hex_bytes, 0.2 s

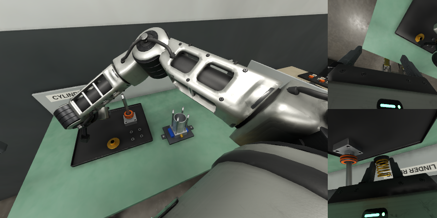R -287 382 351, -12 71 69, -98 1 -18, 39. L -408 225 77, 0 100 0, 84 0 54, 110. Base. Head -33 45. Camera 478, 0 71 71, 100 0 0

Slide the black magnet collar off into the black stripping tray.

95C890939800800800FF8800800800800800800000800800800800800
